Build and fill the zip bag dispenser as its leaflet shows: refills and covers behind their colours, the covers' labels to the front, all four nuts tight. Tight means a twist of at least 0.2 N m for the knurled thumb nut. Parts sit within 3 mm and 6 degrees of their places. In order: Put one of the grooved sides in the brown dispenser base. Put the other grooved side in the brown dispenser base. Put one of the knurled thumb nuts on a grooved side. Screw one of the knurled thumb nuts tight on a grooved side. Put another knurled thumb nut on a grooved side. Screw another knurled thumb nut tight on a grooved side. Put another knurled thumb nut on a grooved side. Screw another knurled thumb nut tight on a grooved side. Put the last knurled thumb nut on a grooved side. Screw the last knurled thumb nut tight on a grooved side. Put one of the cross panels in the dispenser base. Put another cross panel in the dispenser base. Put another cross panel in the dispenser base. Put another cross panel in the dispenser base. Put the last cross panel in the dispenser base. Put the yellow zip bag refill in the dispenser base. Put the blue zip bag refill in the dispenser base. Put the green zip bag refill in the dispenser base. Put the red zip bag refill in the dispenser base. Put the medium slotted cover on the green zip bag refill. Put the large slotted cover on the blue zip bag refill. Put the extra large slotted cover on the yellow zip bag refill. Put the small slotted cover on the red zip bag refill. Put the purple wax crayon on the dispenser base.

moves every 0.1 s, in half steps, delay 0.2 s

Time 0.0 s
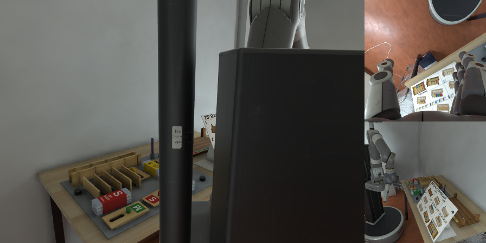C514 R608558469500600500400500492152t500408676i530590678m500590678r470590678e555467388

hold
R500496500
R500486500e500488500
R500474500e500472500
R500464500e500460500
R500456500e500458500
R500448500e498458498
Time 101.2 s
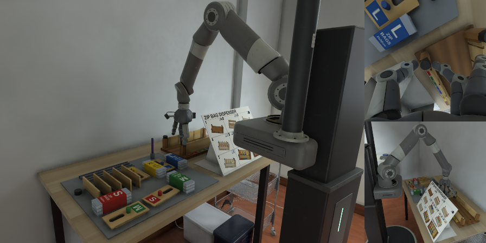C514 R505597545500600500456500590033t500470676i530621660m500527678r470622660e541451493

R500498500500392500500
R501500498500394500500
R500500500500394500500e524500524
R500500500500394500500
R500500500500394500500
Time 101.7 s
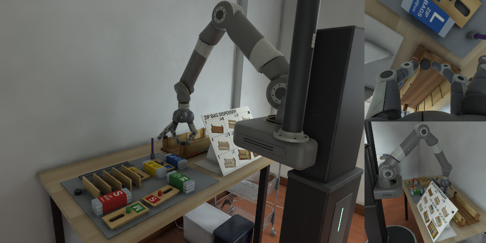C514 R505597545500600500400500508033t500470676i530624657m500527678r470625657e549450501

R502500501500392500500
R502500501500394500500
R500500500500394500500
R501500498500394500500
R498500499500398500500
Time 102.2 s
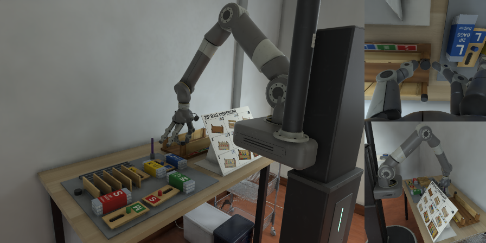C514 R505596545500600500442500419033t500470676i530624657m500527678r470625657e558452509

R500500500500416500500
R500500500500442500500
R500500500500470500500
hold
hold
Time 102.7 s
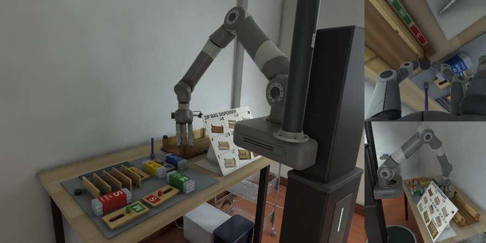C514 R505596545500600500515500401033t500470676i530624657m500527678r470625657e563453514

hold
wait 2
R500498497
hold
R498500499
hold
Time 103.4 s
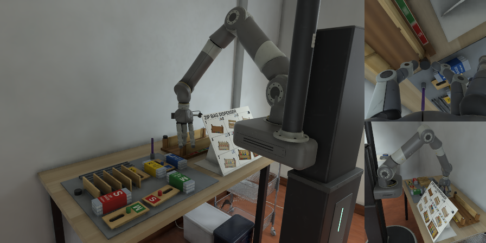C514 R505596544500600500516500401033t500470676i530624657m500527678r470625657e563453514

hold
Rt500504500m500496500
Rt500505500
R500500500500502500500m500495500
R500500500500508500500t500499500m500495500
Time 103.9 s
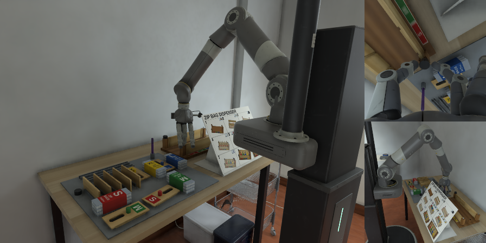C514 R504596544500600500516500401028t500473676i530624657m500524678r470625657e563453514

R501500498500530500500t500499500m500495500
R501500498500556500500m500499500
R500500500500580500500t500505499i500499501m500497499r500499501
R500500500500596500500t500508498i500494505m500492497r500495504e469492472
R502500501500604500500t500511497i500493506m500488496r500493506
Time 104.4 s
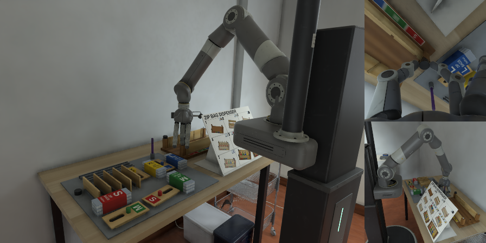C514 R504596544500600500476500403025t500473676i530624657m500521678r470625657e560452511

R500498500500604500500t500509497i500492506m500488496r500492506
R500498500500604500500t500509497i500492506r500492506
R500500500500604500500i500492506m500487495r500492506
R501498498500604500500i500492505r500492505
R501498498500604500500i500492505r500492505
